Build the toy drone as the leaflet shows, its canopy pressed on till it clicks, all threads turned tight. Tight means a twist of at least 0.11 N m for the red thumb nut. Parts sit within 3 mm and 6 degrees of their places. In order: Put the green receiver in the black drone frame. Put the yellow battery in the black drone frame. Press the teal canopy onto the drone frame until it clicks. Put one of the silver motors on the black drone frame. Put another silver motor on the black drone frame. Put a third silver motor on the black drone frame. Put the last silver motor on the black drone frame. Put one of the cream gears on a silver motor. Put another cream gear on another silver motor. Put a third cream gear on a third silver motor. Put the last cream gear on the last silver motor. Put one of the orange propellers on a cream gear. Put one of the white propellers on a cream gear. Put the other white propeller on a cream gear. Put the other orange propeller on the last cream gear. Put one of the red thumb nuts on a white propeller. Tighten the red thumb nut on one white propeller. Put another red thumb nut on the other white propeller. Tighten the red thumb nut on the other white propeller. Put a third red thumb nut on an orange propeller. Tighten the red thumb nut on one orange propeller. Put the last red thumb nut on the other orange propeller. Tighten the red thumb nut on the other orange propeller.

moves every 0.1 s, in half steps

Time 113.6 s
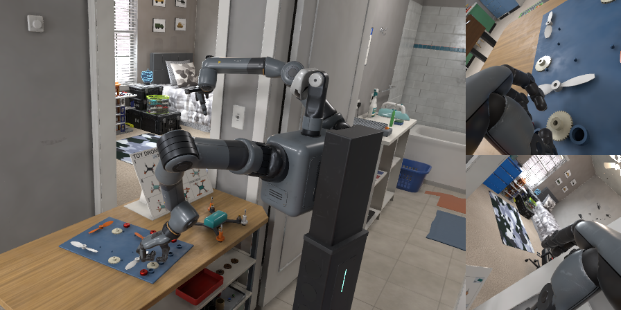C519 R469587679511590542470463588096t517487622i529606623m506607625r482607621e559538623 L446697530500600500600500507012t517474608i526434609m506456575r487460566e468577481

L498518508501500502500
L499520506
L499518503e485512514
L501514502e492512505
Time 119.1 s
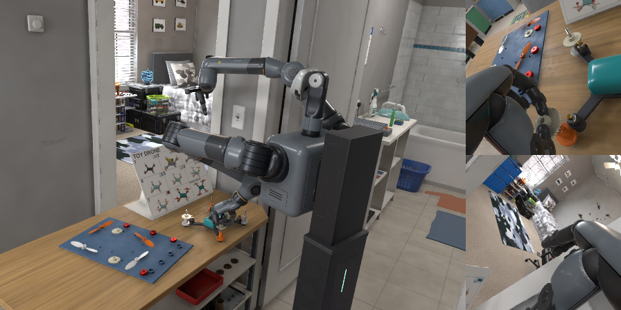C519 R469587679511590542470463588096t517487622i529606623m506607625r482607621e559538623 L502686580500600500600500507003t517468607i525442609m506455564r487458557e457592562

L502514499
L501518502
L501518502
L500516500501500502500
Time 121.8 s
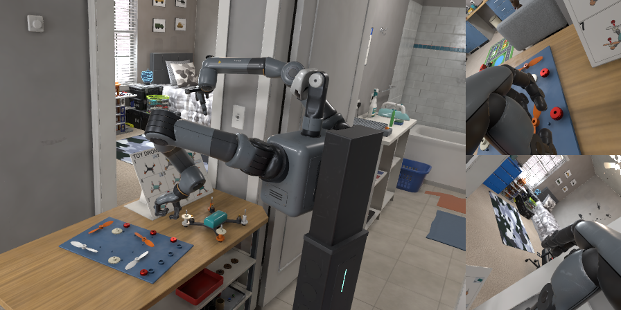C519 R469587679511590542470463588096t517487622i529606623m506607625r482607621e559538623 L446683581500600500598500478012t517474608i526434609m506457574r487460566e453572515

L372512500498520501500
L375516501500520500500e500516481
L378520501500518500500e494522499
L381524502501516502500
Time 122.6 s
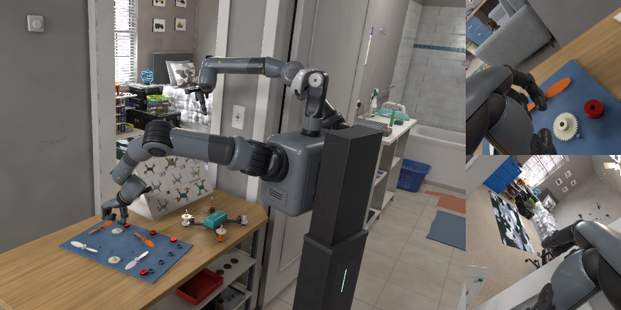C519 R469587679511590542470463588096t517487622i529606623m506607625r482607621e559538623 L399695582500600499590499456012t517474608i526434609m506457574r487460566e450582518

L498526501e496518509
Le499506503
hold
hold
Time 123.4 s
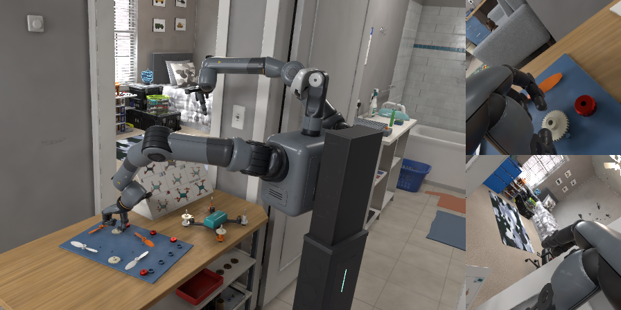C519 R469587679511590542470463588096t517487622i529606623m506607625r482607621e559538623 L399701583500600500590500456012t517474608i526434609m506457574r487460566e449586521

L503518505
L501514502
L500510500
L500508500
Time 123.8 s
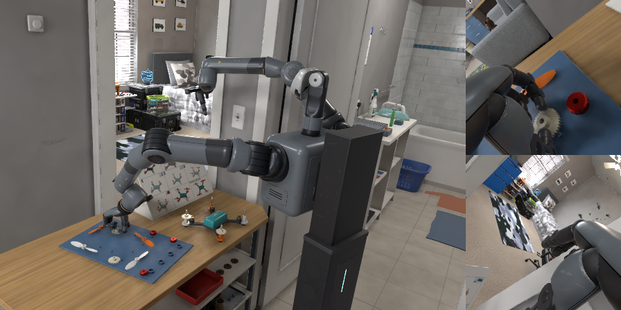C519 R469587679511590542470463588096t517487622i529606623m506607625r482607621e559538623 L399704584500600500590500456011t517473608i526434609m506457574r487460566e449588523

hold
hold
hold
Lt500496501i499505500
L502502499
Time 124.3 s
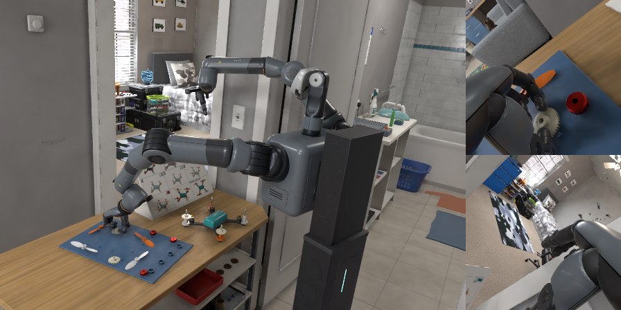C519 R469587679511590542470463588096t517487622i529606623m506607625r482607621e559538623 L400704584500600500590500456008t517471607i525436609m506457574r487460566e449589523

Li499505500
L499502498t500498500i499505500
Li499505500
Lt500499500i500500499
Lt501501500i500501499
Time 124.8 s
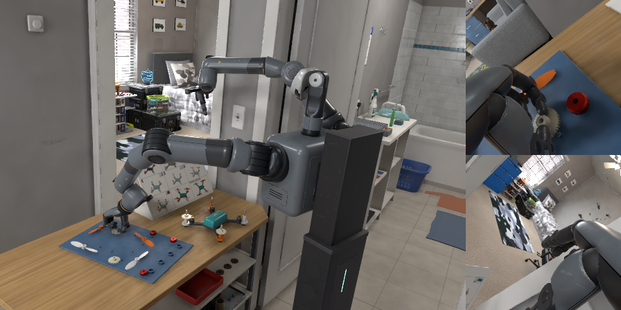C519 R469587679511590542470463588096t517487622i529606623m506607625r482607621e559538623 L400704584500600500590500456004t517469607i525441609m506457574r487460566e449589523

Lt501499499i500503498m500500498r500500498
Lt501498499i500505498m500500497r500500497
L500498500t500497499i499505498m500500497
L501484502t500496499m500500497r500500497
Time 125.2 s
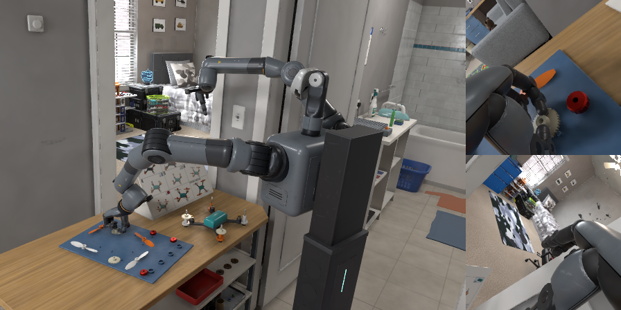C519 R469587679511590542470463588096t517487622i529606623m506607625r482607621e559538623 L400704584500600500590500456003t517469607i525442608m506456572r487460564e449588522

L505466504m500500497r500500497
L520448513i500505498m500500497
L542438526500502500500m500500497r500500497
L567440543
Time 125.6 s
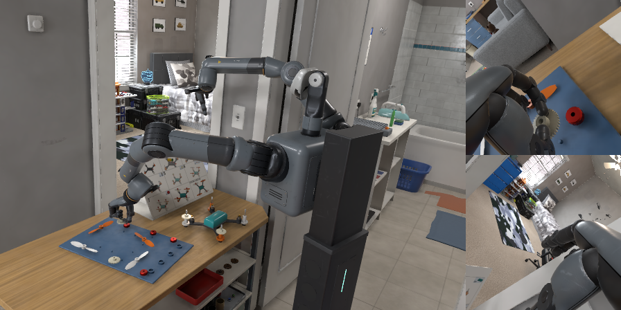C519 R469587679511590542470463588096t517487622i529606623m506607625r482607621e559538623 L404694587500600500590500456003t517469607i525442609m506456568r487460561e450582518

L585448556500504500500t501496499m500500497r500499497
L594458564500506500500
L598466566499506498500e501480532
L601472566499506498500m500499498r500499499
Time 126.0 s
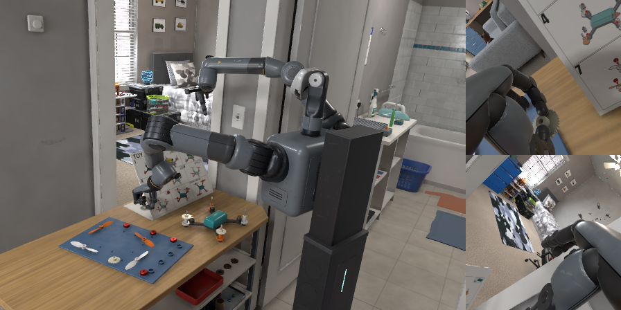C519 R469587679511590542470463588096t517487622i529606623m506607625r482607621e559538623 L427683602500600500588500452003t517469607i525442609m506456565r487459558e450577521

L602476568500506500500
L604480567500506500500i500504498r500499499
L604482567500506500500
L604486567499506498500e507498576
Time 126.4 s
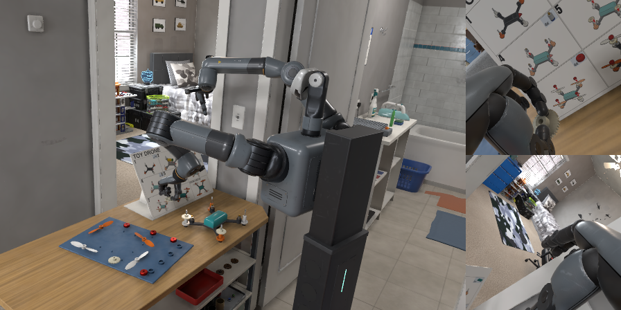C519 R469587679511590542470463588096t517487622i529606623m506607625r482607621e559538623 L449679616499600500585500448003t517469607i525442609m506455564r487458557e451576533

L605488569499506498500r500499500e513496581
L603492570502506499500
L604494567502506499500
L604498567500506500500
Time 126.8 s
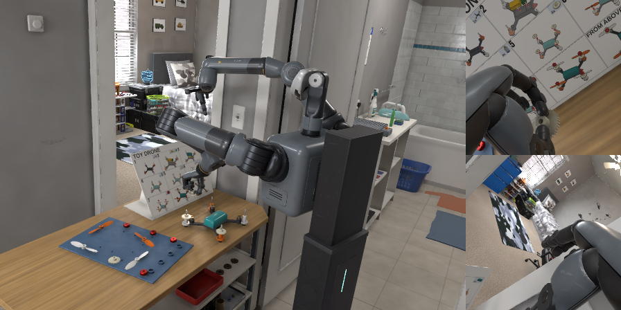C519 R469587679511590542470463588096t517487622i529606623m506607625r482607621e559538623 L472677631500600500583500444003t517469607i525442609m506455564r486457557e454577551

L603504565500506500500
L591510558
L573518549502504499500
L544526529
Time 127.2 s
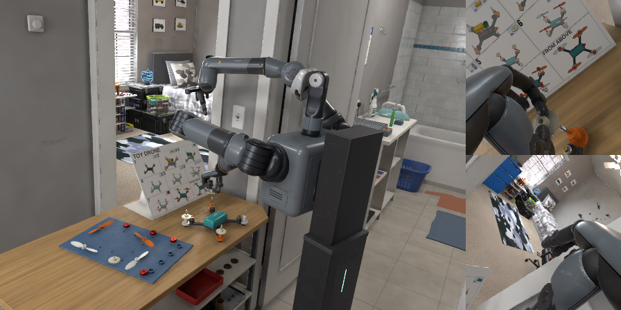C519 R469587679511590542470463588096t517487622i529606623m506607625r482607621e559538623 L490680643500600500581500441003t517469607i525442609m506455564r486457557e462583569

L520528513
L507520503
Lt501498500i500503499m500500501r500501501
Lm500500503r500501502
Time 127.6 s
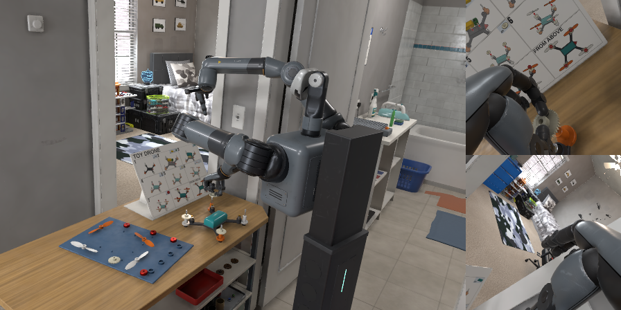C519 R469587679511590542470463588096t517487622i529606623m506607625r482607621e559538623 L492684644500600500581500441004t517469607i525442609m506455564r486458557e464586572

Lr500501503
Lm500501503r500501503
L496502500498500501500
L493506500
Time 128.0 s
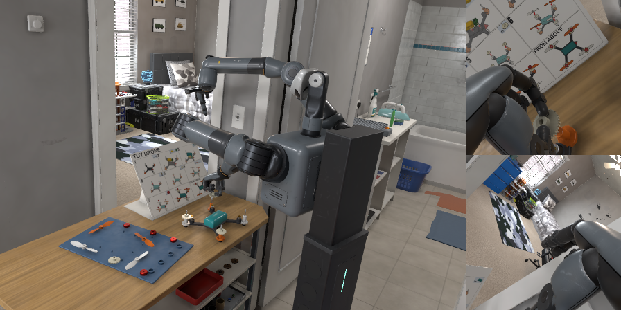C519 R469587679511590542470463588096t517487622i529606623m506607625r482607621e559538623 L491684644500600500581500441003t517469608i525442609m506456568r487459560e464586572

L494510499
L494510499
L494508499
L494508499
